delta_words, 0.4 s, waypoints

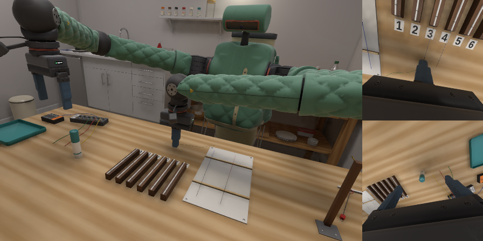R -341 180 512, 0 100 0, -86 0 51, 110. L 3 354 611, 0 100 -1, -93 1 37, 0. Camera 382, 3 39 92, 100 -7 0

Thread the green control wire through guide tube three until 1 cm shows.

R right 0 tipaway 0 L down 1 near 3
